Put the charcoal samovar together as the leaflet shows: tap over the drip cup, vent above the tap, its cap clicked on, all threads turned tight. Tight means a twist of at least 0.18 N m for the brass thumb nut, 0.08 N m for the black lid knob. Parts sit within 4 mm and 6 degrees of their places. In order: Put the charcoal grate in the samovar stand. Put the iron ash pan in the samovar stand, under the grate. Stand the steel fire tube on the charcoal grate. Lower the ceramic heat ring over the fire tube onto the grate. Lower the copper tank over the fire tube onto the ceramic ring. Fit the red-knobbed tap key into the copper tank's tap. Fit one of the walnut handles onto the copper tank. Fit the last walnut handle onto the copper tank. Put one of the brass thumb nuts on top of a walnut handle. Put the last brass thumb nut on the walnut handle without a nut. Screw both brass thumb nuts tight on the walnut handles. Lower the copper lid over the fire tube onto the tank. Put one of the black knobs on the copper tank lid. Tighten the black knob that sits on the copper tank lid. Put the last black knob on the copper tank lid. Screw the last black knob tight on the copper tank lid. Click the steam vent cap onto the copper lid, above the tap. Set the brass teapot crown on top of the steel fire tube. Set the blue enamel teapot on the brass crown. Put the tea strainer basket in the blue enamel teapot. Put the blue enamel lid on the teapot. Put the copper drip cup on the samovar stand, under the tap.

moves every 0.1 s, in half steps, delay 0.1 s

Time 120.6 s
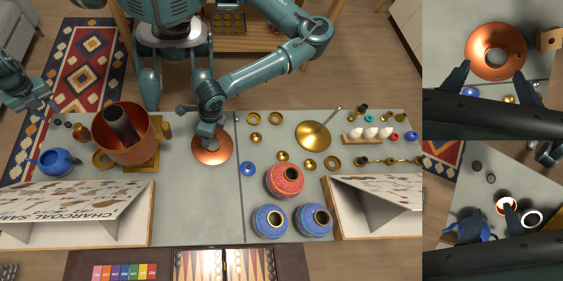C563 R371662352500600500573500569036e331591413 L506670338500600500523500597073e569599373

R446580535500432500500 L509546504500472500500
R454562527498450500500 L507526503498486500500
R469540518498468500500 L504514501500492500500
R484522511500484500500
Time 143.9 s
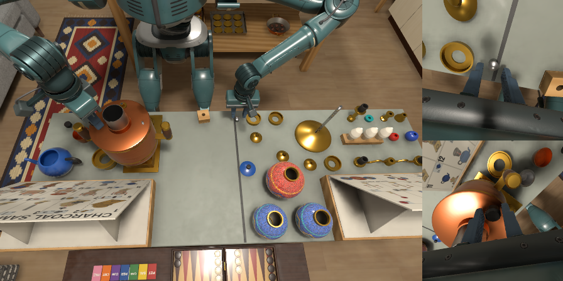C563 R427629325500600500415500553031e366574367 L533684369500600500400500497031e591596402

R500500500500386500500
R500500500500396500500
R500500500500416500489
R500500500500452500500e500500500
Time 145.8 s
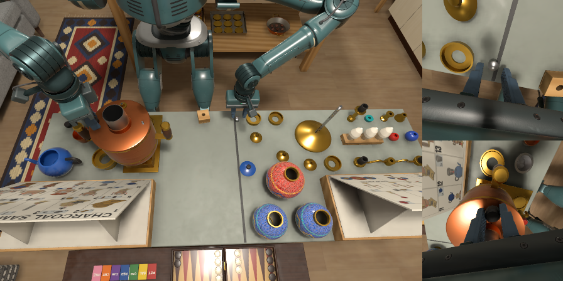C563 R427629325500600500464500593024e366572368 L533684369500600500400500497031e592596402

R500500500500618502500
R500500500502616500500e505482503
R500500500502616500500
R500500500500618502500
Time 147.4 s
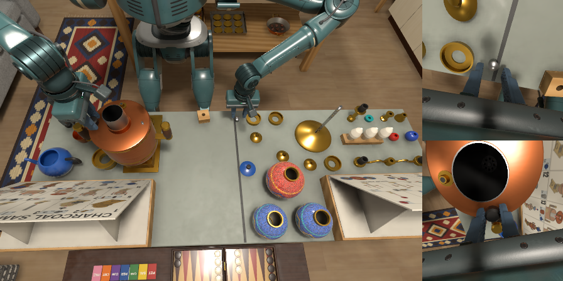C563 R427629325500600500500500400024e371557372 L533684369500600500400500497031e591596402

hold
hold
R502500500502492500500e506496499
R502500500500450500500
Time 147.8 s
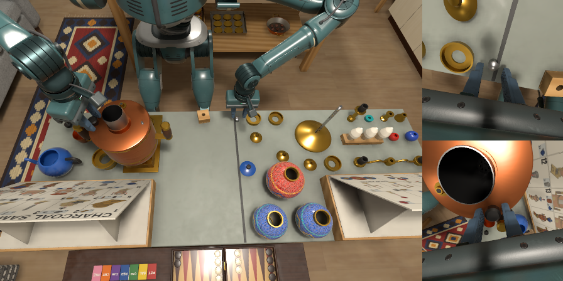C563 R427629326500600500487500401031e371556372 L533684369500600500400500497031e591596402

R500500500500404500500
R498500500500386500500
R500500498500384500500
R500500500500382500500e493518495
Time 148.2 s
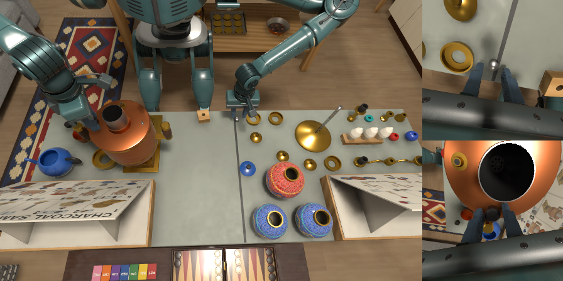C563 R427629325500600500553500416031e370559371 L533684369500600500400500497031e591596402

R500500500500382498500
R500500500500382498500
R500500500498382498500e495516495
R500500500500384500500
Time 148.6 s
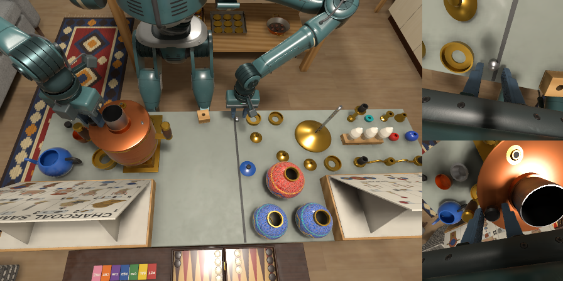C563 R427629325500600500599500490031e368564370 L533684369500600500400500497031e592596402

R502500500500382500500
R500502500500382498500
R500500500500382498500e497512496
R500500502500382500500
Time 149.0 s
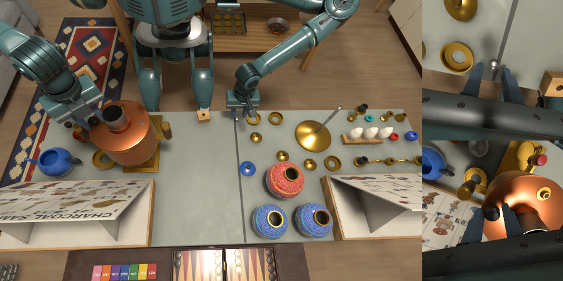C563 R427629325500600500570500571031e367568369 L533684369500600500400500497031e592596402

R502500500500384500500
R500500500500384498500
R500500500500382498500e496510499
R500500500500382498500
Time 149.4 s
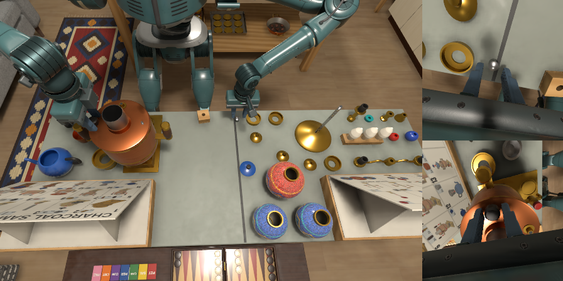C563 R427629325500600500489500599031e366571368 L533684369500600500400500497031e592596402

R500500500500382500500
R500500500500382500500
R500500500500382498500e500508498
R500500500500382498500
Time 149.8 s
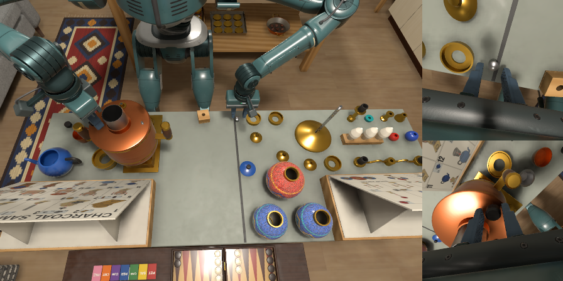C563 R427629325500600500415500553031e366574367 L533684369500600500400500497031e591596402

R500500500500384500500
R500500500500384500500
R502500500500392498489e500508498
R500500500500434500500
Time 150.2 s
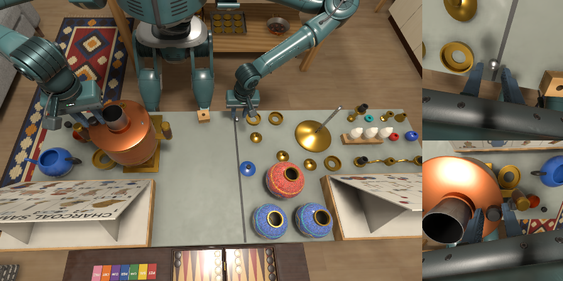C563 R427629325500600501405500468031e365577366 L533684369500600500400500497031e591596402

R500500500498478500500
hold
R500500500500500500500
R500500500500500500495
hold
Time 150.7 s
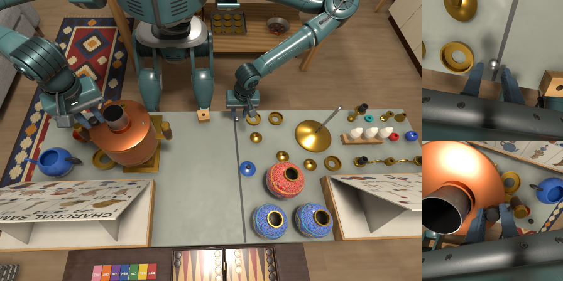C563 R427629325500600500413500450024e365577366 L533684369500600500400500497031e591596402

hold
R500500500500550500500
R500500500500600502500
R500500500502616502500e503482504
R500500500500618500500
